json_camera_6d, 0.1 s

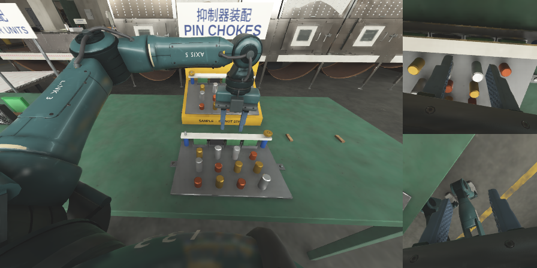R 426 78 162, 0 77 64, 77 41 -49, 50. L 98 -25 432, 1 76 65, 98 11 -15, 46. Base. Head 23 40. Camera 1218, 0 -77 -64
{"right": {"position": [0.426, 0.078, 0.162], "rotation": [0.643, -0.490, 0.588, 0.766, 0.412, -0.494], "gripper": 0.050}, "left": {"position": [0.098, -0.025, 0.432], "rotation": [0.186, -0.637, 0.748, 0.983, 0.112, -0.148], "gripper": 0.046}, "base": [0.000, 0.000, 0.000], "head": [0.398, 0.699]}

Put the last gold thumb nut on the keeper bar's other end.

{"right": {"position": [0.425, 0.078, 0.162], "rotation": [0.642, -0.492, 0.588, 0.767, 0.409, -0.495], "gripper": 0.050}, "left": {"position": [0.043, -0.020, 0.433], "rotation": [0.124, -0.638, 0.760, 0.992, 0.079, -0.096], "gripper": 0.046}, "base": [0.000, 0.000, 0.000], "head": [0.397, 0.699]}
